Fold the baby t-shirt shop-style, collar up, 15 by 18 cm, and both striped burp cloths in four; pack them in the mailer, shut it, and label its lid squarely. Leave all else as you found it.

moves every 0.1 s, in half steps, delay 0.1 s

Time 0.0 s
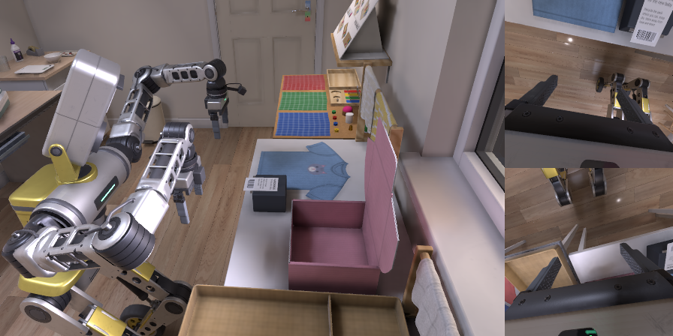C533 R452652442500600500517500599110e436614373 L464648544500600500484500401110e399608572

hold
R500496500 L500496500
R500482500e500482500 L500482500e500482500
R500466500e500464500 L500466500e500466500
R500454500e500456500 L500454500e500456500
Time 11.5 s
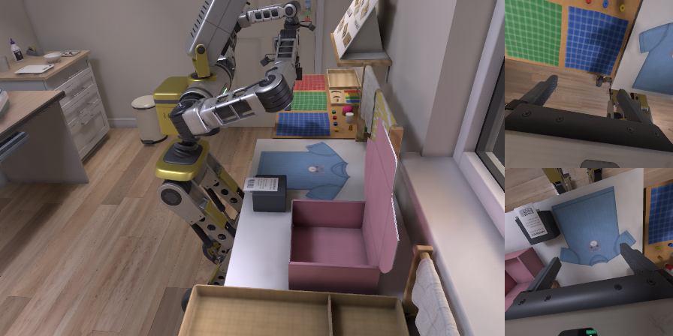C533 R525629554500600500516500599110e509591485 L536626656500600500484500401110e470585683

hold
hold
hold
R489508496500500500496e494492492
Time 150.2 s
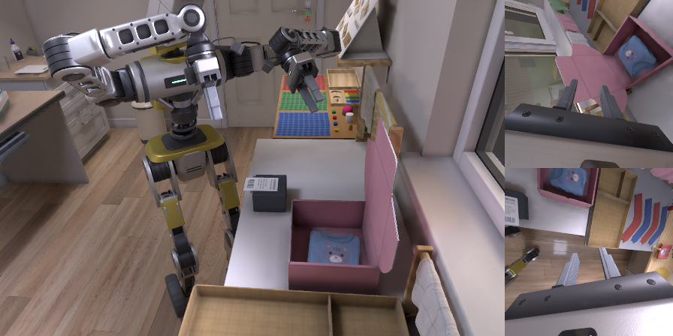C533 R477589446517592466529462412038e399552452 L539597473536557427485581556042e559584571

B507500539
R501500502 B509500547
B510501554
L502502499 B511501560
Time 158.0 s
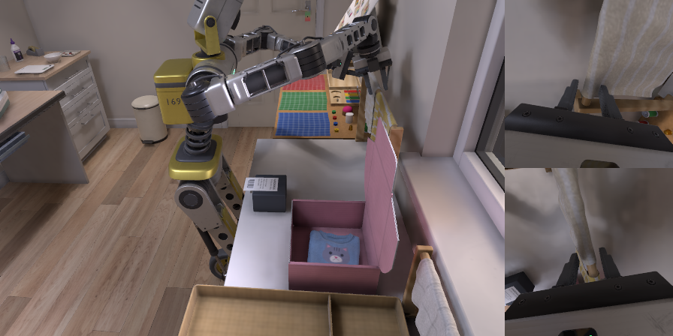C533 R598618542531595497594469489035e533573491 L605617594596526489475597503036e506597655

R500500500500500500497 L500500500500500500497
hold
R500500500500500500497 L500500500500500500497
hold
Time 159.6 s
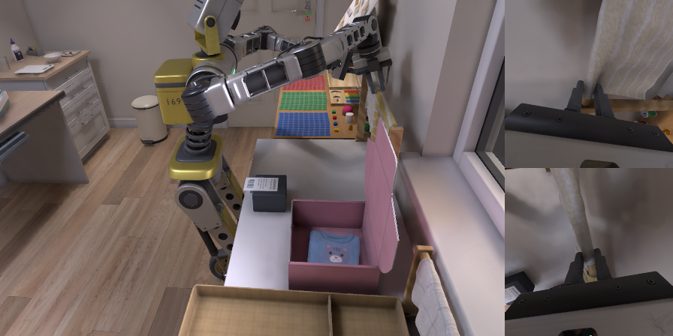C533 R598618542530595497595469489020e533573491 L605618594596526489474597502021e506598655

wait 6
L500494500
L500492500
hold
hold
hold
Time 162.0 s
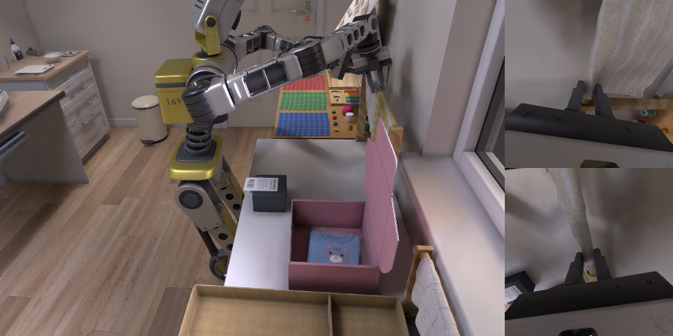C533 R598617542530595497595469489020e532572491 L603617594596526489474596502020e505597655

R497496499 L498494501501500497497
R499498498500500500497 L500496500499500498497
R499502498500500500497
R500502500500500500497 L503500501500500500497
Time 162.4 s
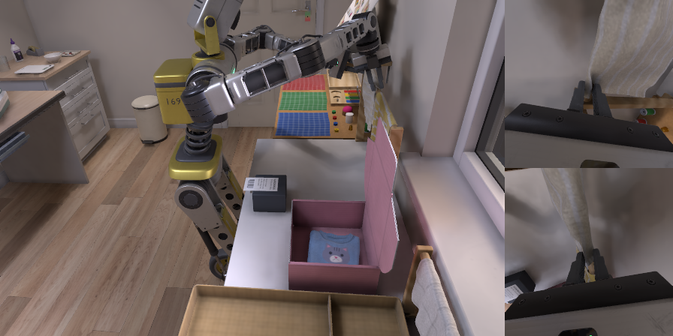C533 R598616542531595497594469489015e532571491 L602616594596526488475597502016e504597656

R500502500500500500497
R500502500501500502497 L503508501501500502497
R502502499501500502497 L500510500
L500510500500500500497
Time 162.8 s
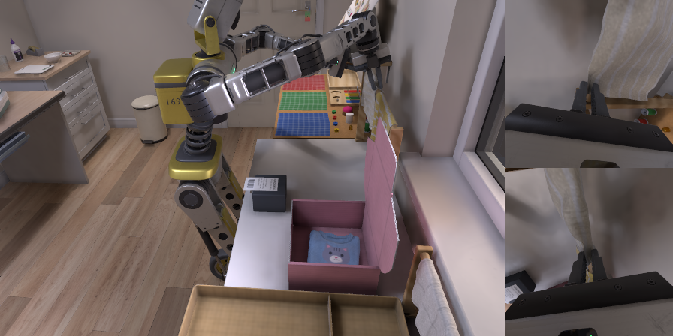C533 R597615543530595498595469489010e532571491 L602615594596525488475597503010e504597656

R499502498498500501497
L498508501501500502497
R502504499500502500497
R500502500 L498504501
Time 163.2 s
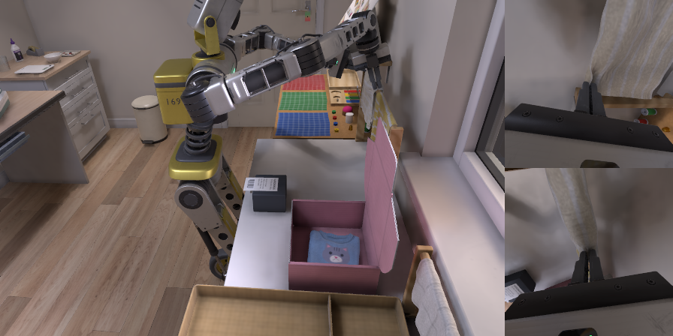C533 R597615542531595497594469488002e532571491 L602616594596525488475597503002e503597656

hold
R500502500
L500502500500500500507
R502502499500500500507
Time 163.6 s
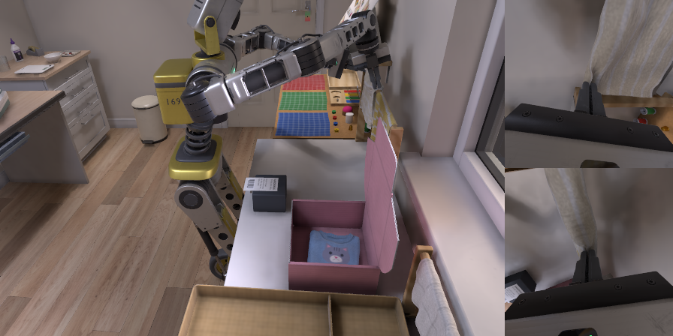C533 R597615542531595497594469488002e532571491 L601616594596525488475597503003e503597656

hold
hold
hold
hold
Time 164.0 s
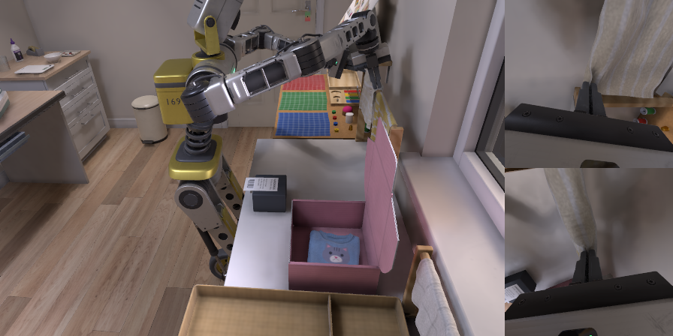C533 R597615542531595497594469488002e532571491 L601616594596525488475597503003e503597656

hold
hold
hold
hold
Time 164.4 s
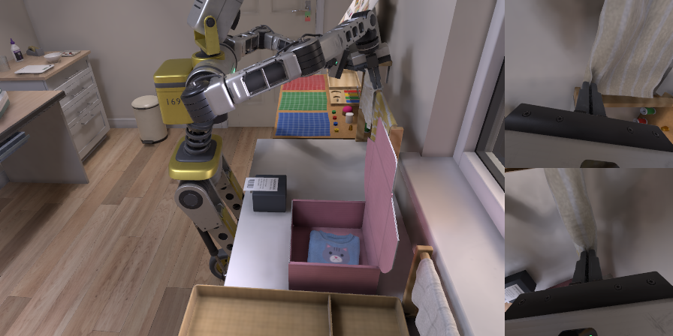C533 R597615542531595497594469488002e532571491 L601616594596525488475597503003e503597656

hold
L502504499
hold
hold
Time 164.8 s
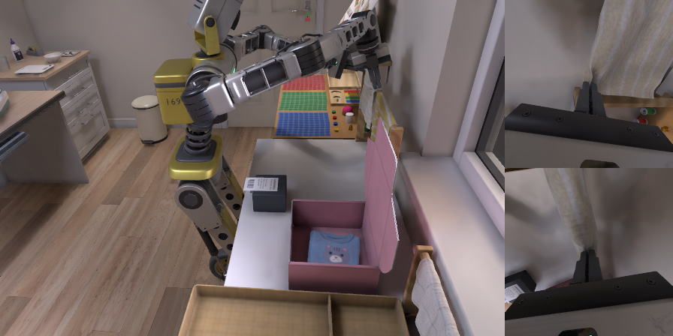C533 R597615542531595497594469488002e532571491 L601616594596525488475597503003e503597656

L503504501
hold
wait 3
R496496500500498500490 L498498501500500504490
R487492502499498498500 L494490501
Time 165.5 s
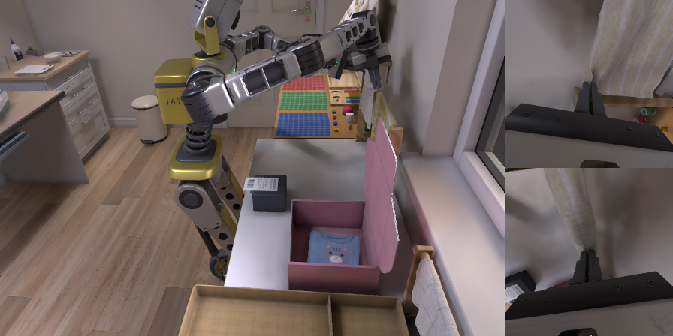C533 R597615542531595497594469488002e532571491 L601616594596525488475597503003e503597656

R480484501500500496500 L487480502501500506500
R473478500499500494500 L479474504502498508500
R470472502499500494500 L477466503503498510500
R467468501498500492500 L475464504501500511500
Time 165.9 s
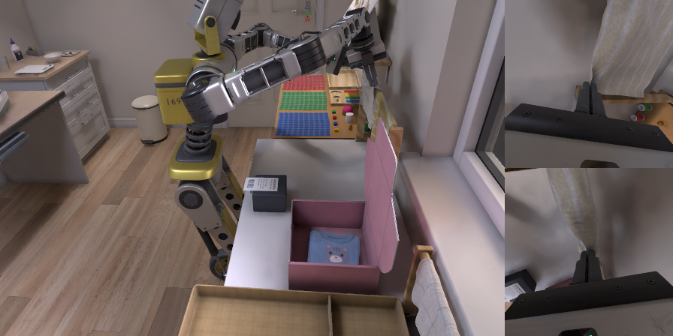C533 R593612543534594497593466489002e532568487 L599613595595530489470595503002e502595657

R469466500498500492500 L475462504502500513500
R471464501498500492500 L474462502502500513500
R473462500498500492500 L473462500500500513500
R473460500499500489500 L473462500500500513500
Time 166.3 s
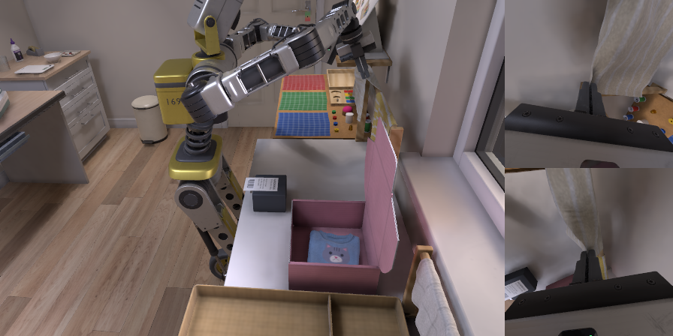C533 R586604543540592495591460490002e529562483 L593604595592538490462592504002e499591658

R473462500499500489500 L475460499502500513500
R475462499499500489500 L474460497502500513500
R476460496497500490500 L474462497503500514500
R473458496497500490500 L474460497503500514500
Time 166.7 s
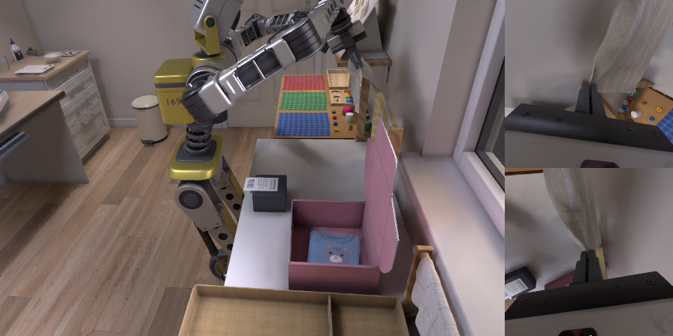C533 R581596543547588495588453490002e526556480 L587596595588547490453588505002e499587658

R473456496500500491500 L473456496501500515500
R472454494500500491500 L471452492501500515500e509468491
R471456492498500492500 L473456491503500514500
R471464492498500492500 L473464491503500514500
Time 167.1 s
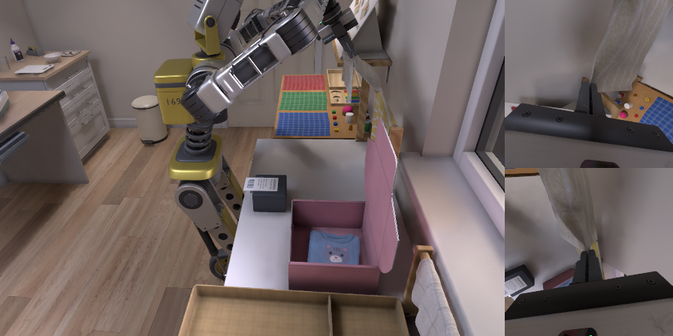C533 R574585541554584494584446490002e522549477 L580585594581558490443582507002e501579656

R474478488498500492500 L474480488501500515500
R475494486499500494500e485484479 L475494486501500515500
R474516479 L475516481501500515500
R473532478 L473532478503500514500
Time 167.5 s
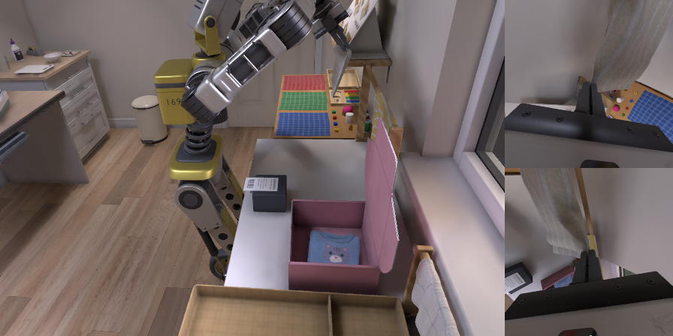C533 R568581539558581493581442491002e519546473 L575581591575566491435575508002e504576654

R479544479 L478544478504500516500
R485548483 L485546483502500517500
R494546487 L492546488501500511500
R498544492501500502500 L498544492501500506500
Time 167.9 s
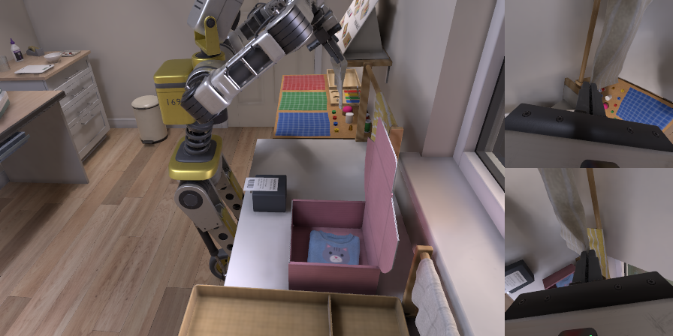C533 R564590535558581493581442491002e519548467 L570589587567574492426567509002e506576652

R502544495 L502544495501500506500
R506546495499500503500 L505546493501500506500
R508548494 L506548495500500504500e501508502
R508548494501500502500 L508548494500500504500
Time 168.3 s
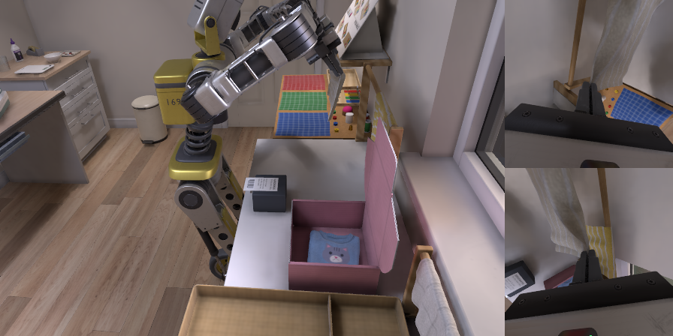C533 R564600533557582493582443491002e522552465 L570600585563577493423563509002e508579652

R508548494501500502500 L509548496500500504500
R509548496 L509550496500500504500
R512550496501500502500 L509550496500500504500
R510550497 L511550495501500506500
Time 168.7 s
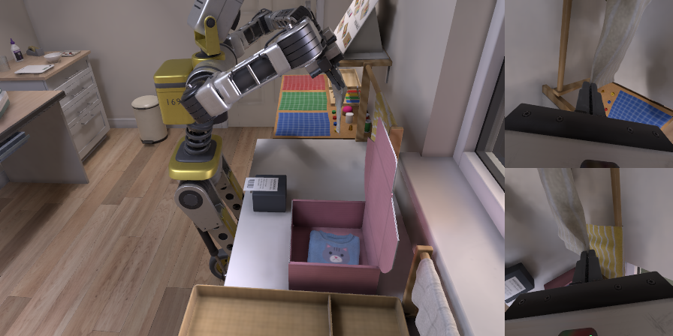C533 R566610532556583494582444491002e525556464 L572610584561579493421561509002e509582652

R511548495501500502500 L512550496501500506500
R512548496499500503500 L510550497500500504500
R510548497e510518506 L511548499500500504500
R511548499501500502500e509516504 L513546498500500504500
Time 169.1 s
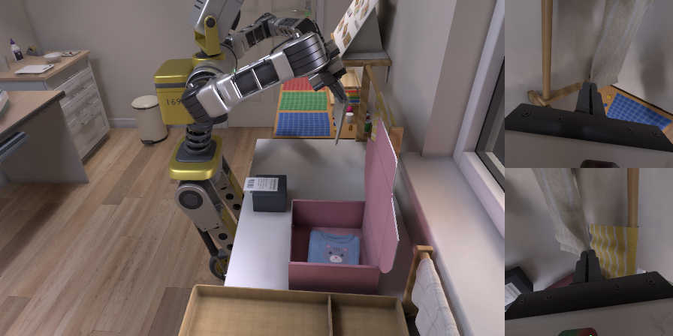C533 R569623531554584494584446491002e528563465 L575623583557582493419558509002e511586651

R511548499e511522504 L510546497501500506500
R510546497501500502500 L510546497
R510546497499500503500 L511548499500500504500
R513546498499500503500 L513546498501500506500
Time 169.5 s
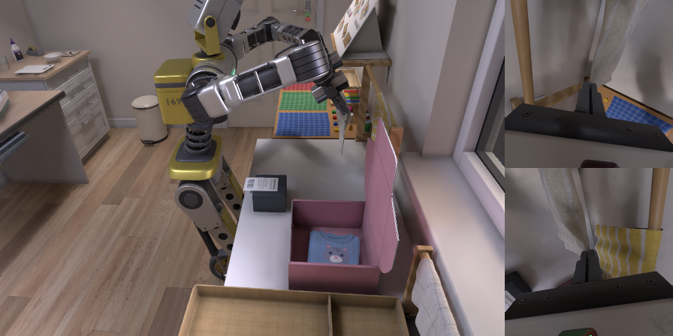C533 R571632530553585494584447490002e530566465 L577632583554584494417555510002e513589650

R513546498501500502500 L513546498
R513546498502500504500 L513546498500500504500
R513540498 L511542499500500504500
R510536497499500503500 L510534497500500504500e512504492
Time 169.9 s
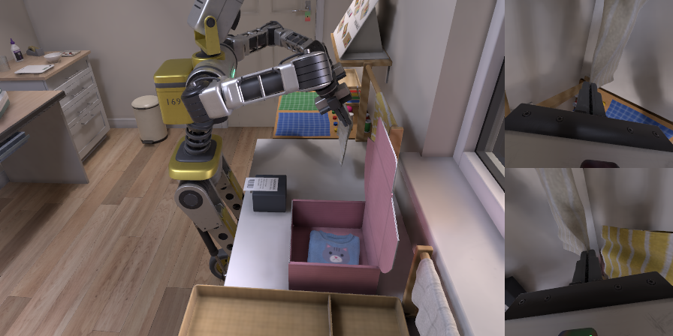C533 R573642530551586494585449490002e532573466 L580643582551586494415552510002e515593648

R508526498 L508526498
R504518500 L506518499501500502500
hold
R500502500
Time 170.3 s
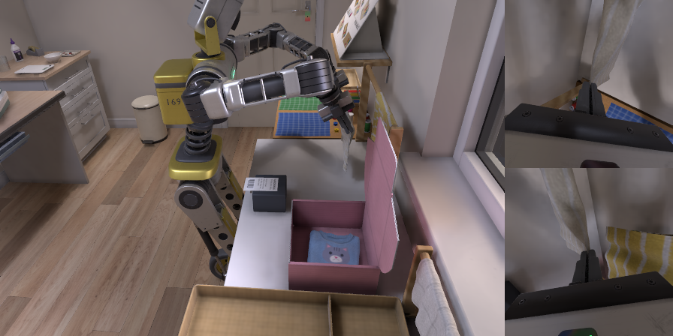C533 R575649530550587494586450490002e533576467 L582649582549587494414550510002e517594646

hold
hold
L500500500
hold
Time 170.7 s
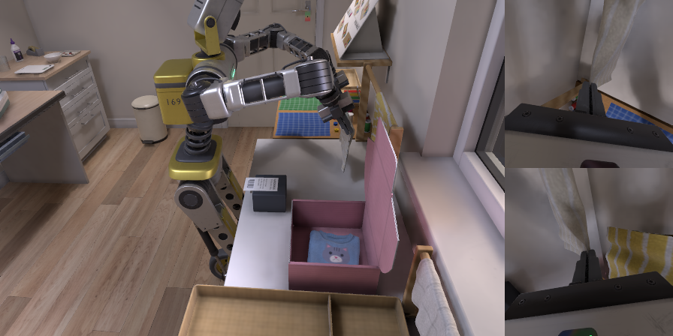C533 R575649530550587494586450490002e533576467 L582649582549587494414550510002e517594646

hold
hold
hold
R500508500 L500506500
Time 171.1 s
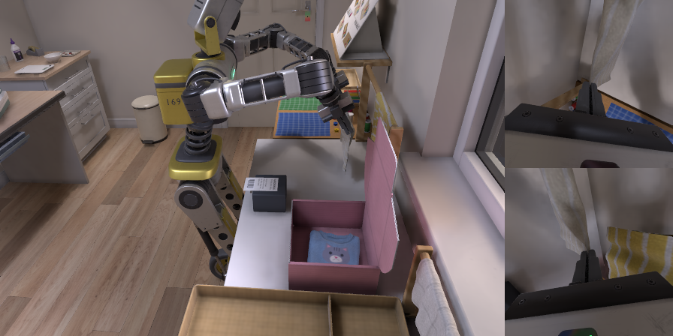C533 R575649530550587494586450490002e533576467 L582649582549587494414550510002e517594646

R500514500 L500514500
R500522500 L497522499
R500526500 L497526499
R498530501 L496528500
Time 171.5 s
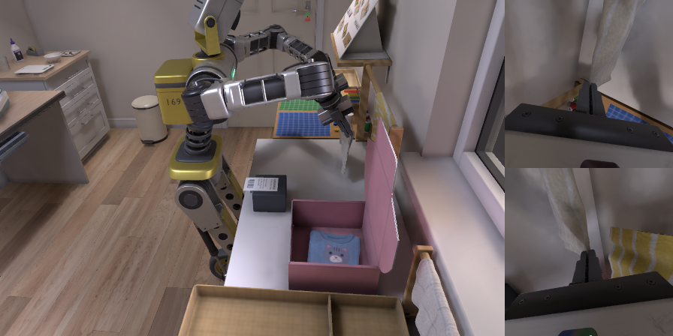C533 R575652530550587494586450490002e534578467 L581653582549587494414550510002e517595646

R496530502 L494528501
R489524501 L489526501
R483520502 L483520502
R475516504 L474516502
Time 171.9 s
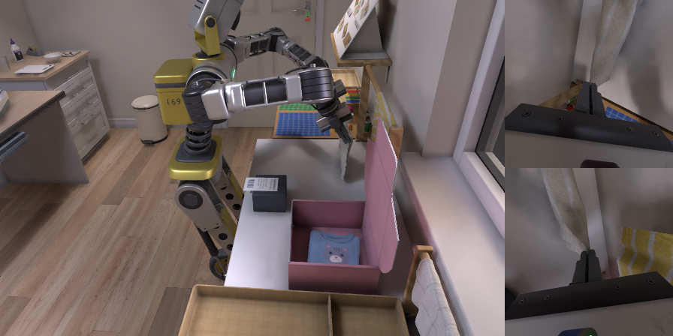C533 R573659530550587494586450490002e535582468 L579659582549587494414550510002e516598647

R468514503 L469514505
R463514503 L464512505
R464514505e501500506 L462514504
R466514504e501498506 L467516505500500500500
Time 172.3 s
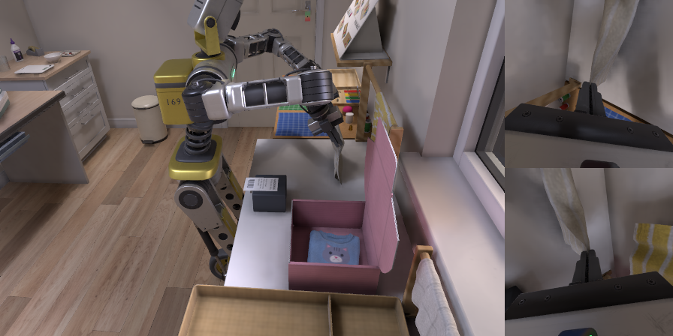C533 R566662531550587494586450490002e535583469 L572661583549587494414550510002e514599649

R469516505 L470518504
R470518504 L472518503
R472520503502500499500 L472520503499500498500
R474522502501500497500 L472520503
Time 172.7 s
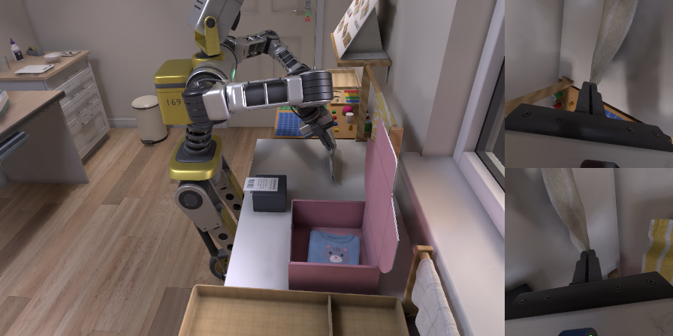C533 R560665532550587494586450490002e535584471 L566665584550587494414550510002e511601651

R475522504 L472522503
R473522505 L475522504
R472522503 L475522504500500500500
R474522502499500498500 L475522504499500498500
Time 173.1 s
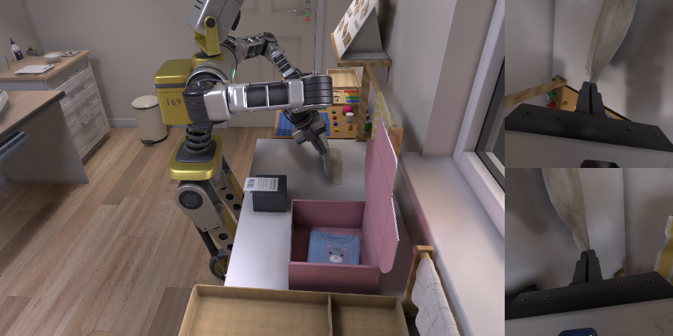C533 R554670532551586494585449490002e536588473 L560670584551586494414551510002e508603653

R475522504 L472524503
R475522504 L472524503e493504504
R474524502 L475524504502500499500
R474524502501500497500 L477522503501500497500
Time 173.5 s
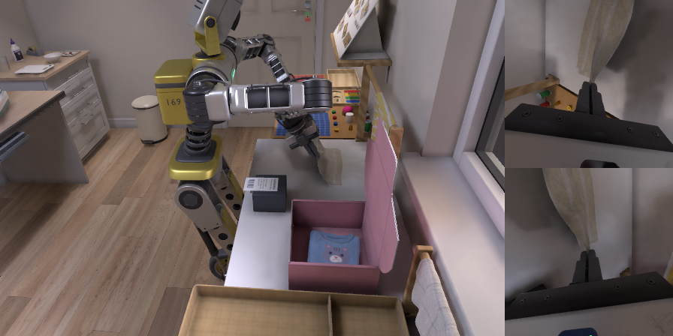C533 R548675533551586494585448490002e536591476 L554675585552585494415552510002e505605654

R475522504 L474522502
R475522504 L472522503
R474522502 L475524504
R474524502 L475524504
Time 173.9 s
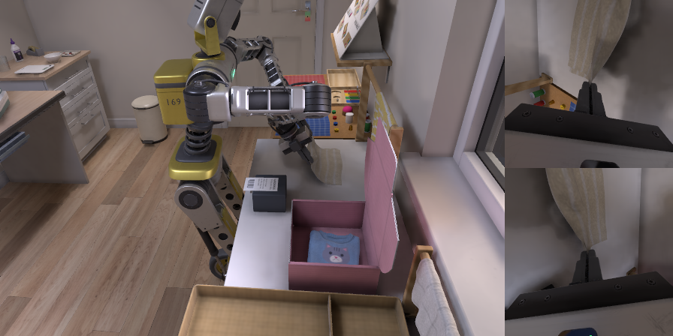C533 R542680534552585494584447490002e536596479 L548680586553585494416553510002e504608654

R475524504 L474524502
R475524504 L474524502
R475522504 L475522504
R475522504 L475522504
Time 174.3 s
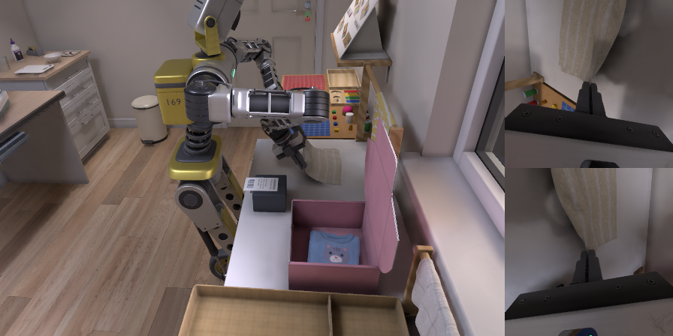C533 R537686534552585494584447490002e536601482 L543686586552585494416553510002e502610655

R474524502 L474524502
R474524502 L474524502
R477524503e495518521 L475524504
R477524503 L475524504
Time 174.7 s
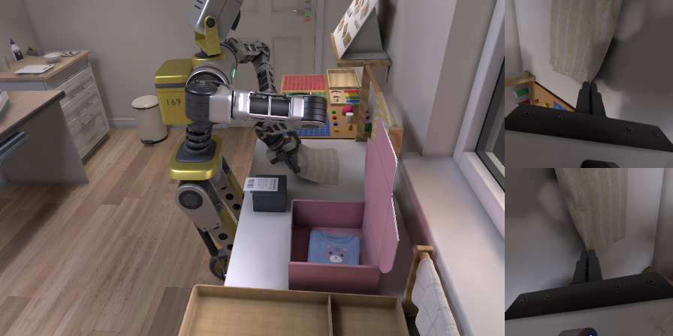C533 R531691535552585494584447490002e535606485 L537691587552585494416553510002e500613655

R475524504 L477524503
R479522502 L479522502
R481518503 L480518501
R486512503 L485514501
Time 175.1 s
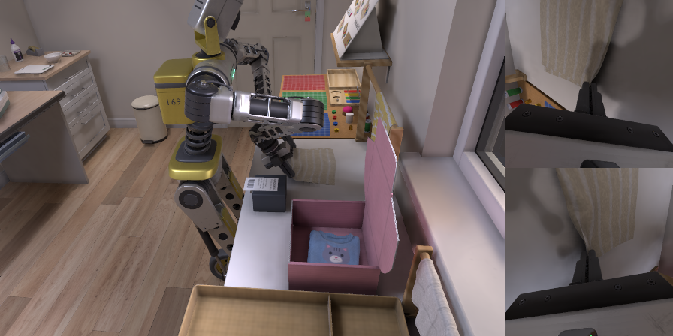C533 R526696535552585494584447490002e534611489 L532696588552585494416553510002e498616655

R489510501 L490510503
hold
L498502501
hold
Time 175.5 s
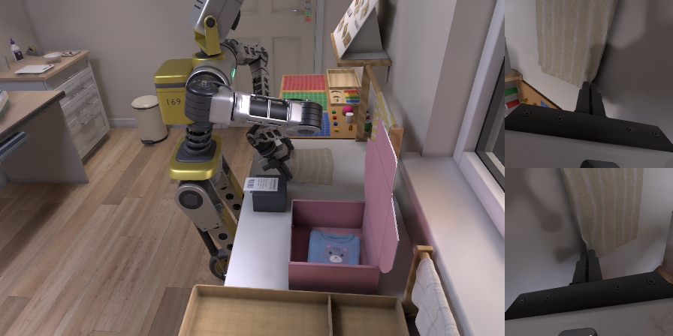C533 R524698536552585494584447490002e533613490 L530697588553585494416553510002e498617655

hold
R500498500500500500514 L500498500500500500514
R500496500500500500524 L500496500500500500524
R497492499 L498494501
R494492501 L494492501
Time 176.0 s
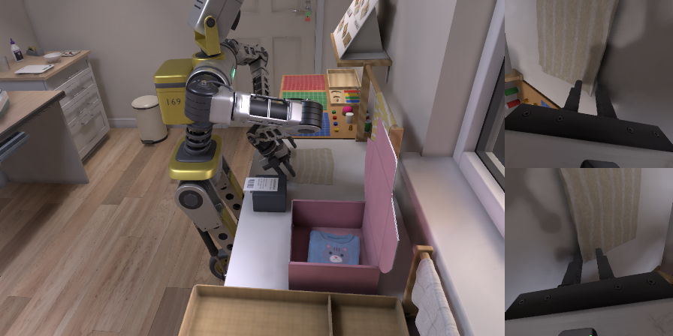C533 R524697536552585494584447490026e533613490 L530697588553585494416553510026e497617655

R492488502 L491486500
R489486501 L489484501
R494490501 L494490501
R498496501500500500503 L498498501500500500503
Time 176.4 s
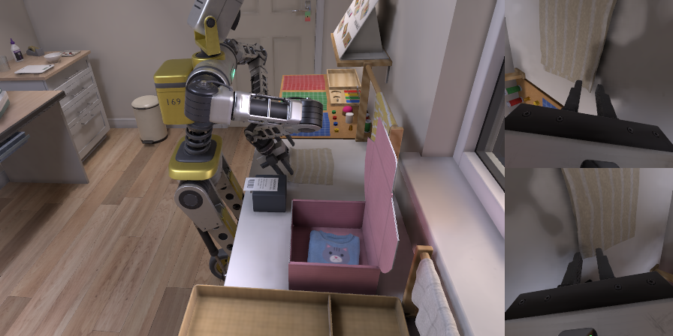C533 R522694536552585494584447490026e533612490 L528694588553585494416553510026e496616656

hold
hold
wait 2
R500492500499500503500 L502492499500500504500
R498482501500500504500 L504484498501500511500
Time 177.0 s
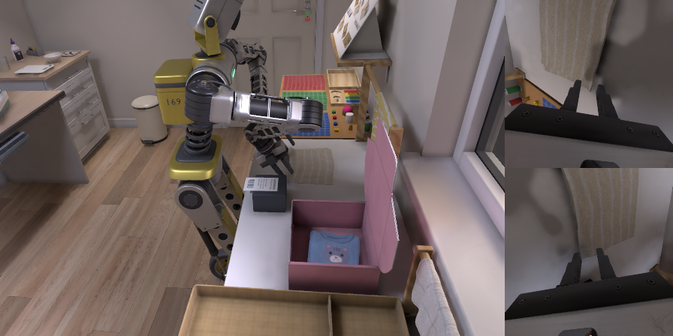C533 R522694536552585494584447490029e533612490 L528694588553585494416553510029e496615656

R500474500502500508500 L505476497502500517500
R503468501501500511500 L504472496502500521500e520472499
R506468499497494513500 L505474493500496522500
R509472500497488513500 L504478491499490521500
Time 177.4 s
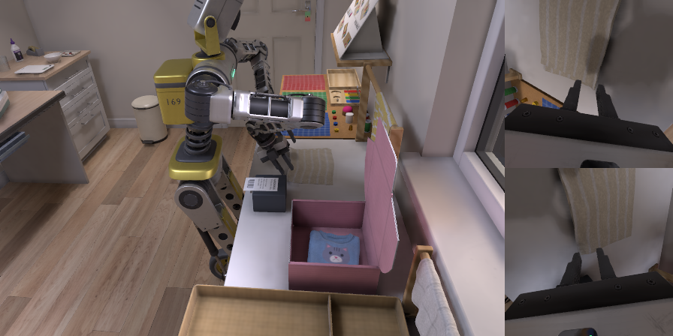C533 R523688536546589495588454490029e535606486 L529689587540591495409540510029e500610656

R516476501496482513500 L506484490496482515500
R525480501493476513503 L507490487494474510503
R537484502490472512500 L506492486492470506500
R544486503490470512500 L505492484492470506500
